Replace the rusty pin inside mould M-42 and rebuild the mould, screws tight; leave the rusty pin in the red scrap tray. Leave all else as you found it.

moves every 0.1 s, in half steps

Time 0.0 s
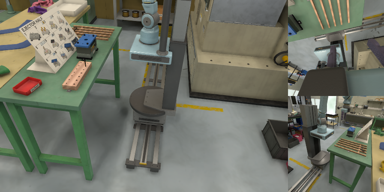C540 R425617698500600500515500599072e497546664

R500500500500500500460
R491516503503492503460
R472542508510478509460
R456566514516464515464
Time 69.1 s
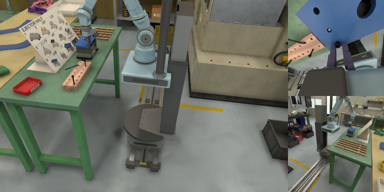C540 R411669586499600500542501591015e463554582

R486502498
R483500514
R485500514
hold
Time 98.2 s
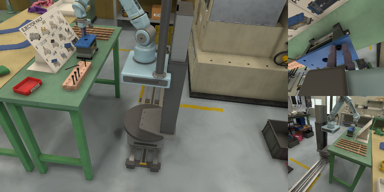C540 R397669621500600500542500591015e456562605

R505500483
R472500496
R461500513
R469500520
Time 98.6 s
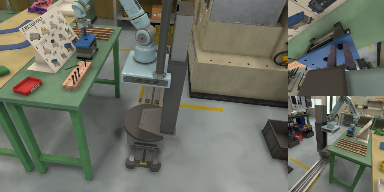C540 R395669622500600501543499590016e453563605

R497500516
R524500503
R537500488
R530500482
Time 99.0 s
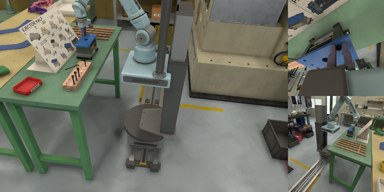C540 R397669622500600500542500591015e455562605

R505500483
R475500494
R461500513
R469500520
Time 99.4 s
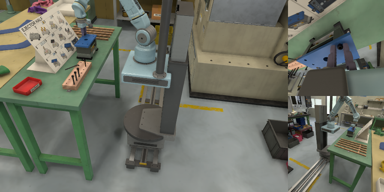C540 R395669622500600501543499590017e454563605

R495500517
R524500503
R539502489
R530502482
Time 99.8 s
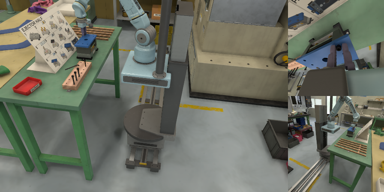C540 R397669621500600500542500591015e456562605

R503500482
R475500494
R461500511
R469500520
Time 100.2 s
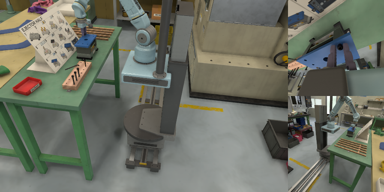C540 R395669622500600501543499590017e453563605

R495500517
R524500503
R539500489
R531500480
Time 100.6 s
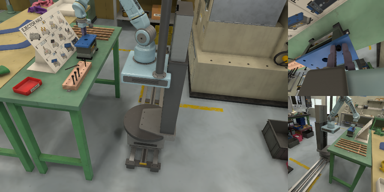C540 R398669621500600500542500591015e455562605

R501500484
R472502496
R463500512
R474500517500498500500
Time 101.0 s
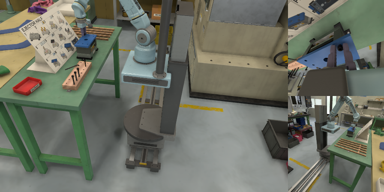C540 R395669622500600501543499590016e453563605

R499500516
R525500506
R537500488
R529500481
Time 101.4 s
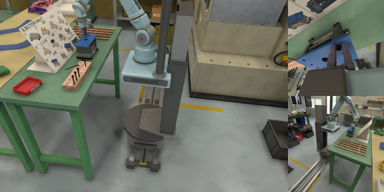C540 R398669621500600500542500591015e455562605

R503500484
R486500498
R485500514
R488502513
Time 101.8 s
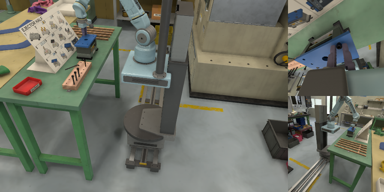C540 R397669621500600501542499591015e455562604

hold
hold
R500498500500500500492
hold
